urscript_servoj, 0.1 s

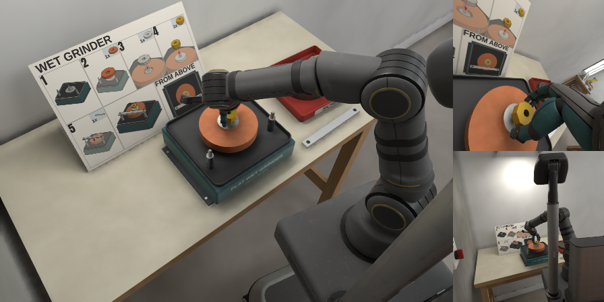R joints -26 16 15 104 -46 65 106, 442 185 153, -1 0 -100, 73 -69 0, 50, tips 13 8 105, 20 71 105, 5 71 105. Torso joints 503. Base. Camera -126 464 881, 52 -25 -81, -42 -91 2
servoj([-0.4561, 0.2766, 0.2689, 1.8226, -0.8023, 1.1373, 1.8542])
rq_move(96)
set_thumb([0.013, 0.008, 0.105])
set_index([0.020, 0.071, 0.105])
set_middle([0.005, 0.071, 0.105])
set_torso([0.503])
set_base([0.000, 0.000, 0.0000])

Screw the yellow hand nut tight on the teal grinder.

servoj([-0.3415, 0.0935, 0.2794, 2.0491, -0.8003, 0.6980, 1.3737])
set_base([0.000, 0.000, 0.0001])
